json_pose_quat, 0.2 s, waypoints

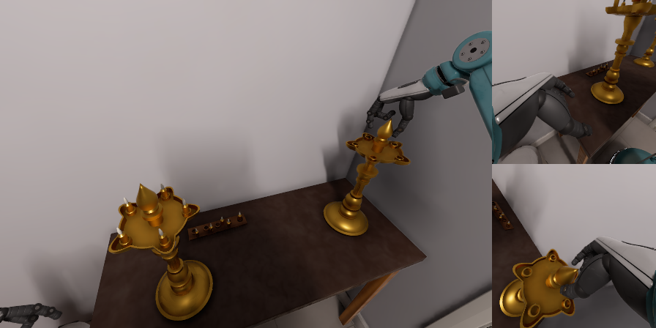R 515 -542 378, 0 -1 -100, 94 33 0, 31, tips 12 14 124, 15 77 125, 7 43 74. L 361 315 149, -18 -64 -74, -96 26 0, 48, tips 15 -4 125, 15 -90 126, 6 -44 74. Base. Head -18 38. Camera 144 -27 652, 75 -24 -62, -31 -95 0
{"right": {"position": [0.515, -0.542, 0.378], "rotation": [0.002, 0.580, 0.815, -0.003], "gripper": 0.031, "thumb": [0.012, 0.014, 0.124], "index": [0.015, 0.077, 0.125], "middle": [0.007, 0.043, 0.074]}, "left": {"position": [0.361, 0.315, 0.149], "rotation": [0.286, 0.567, -0.742, 0.216], "gripper": 0.048, "thumb": [0.015, -0.004, 0.125], "index": [0.015, -0.090, 0.126], "middle": [0.006, -0.044, 0.074]}, "base": [0.000, 0.000, 0.000], "head": [-0.313, 0.663]}

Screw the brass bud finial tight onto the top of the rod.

{"right": {"position": [0.510, -0.524, 0.378], "rotation": [0.001, 0.558, 0.830, 0.001], "gripper": 0.030, "thumb": [0.017, 0.016, 0.124]}, "left": {"position": [0.362, 0.315, 0.149]}}
